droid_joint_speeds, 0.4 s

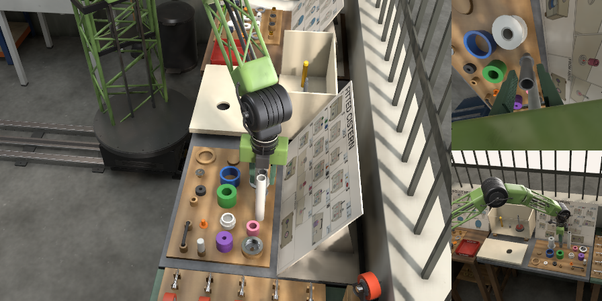R joints 9 67 63 0 50 -145, 1083 -154 889, 0 0 -100, 68 73 0, 38. Torso joints 783. Base. Camera 1702 -682 1819, -58 39 -71, 58 82 -2

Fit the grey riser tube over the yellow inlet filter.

[0.00, 0.02, -0.01, 0.00, 0.00, 0.00, 0.88, 0.000, 0.000, 0.000, 0.000]
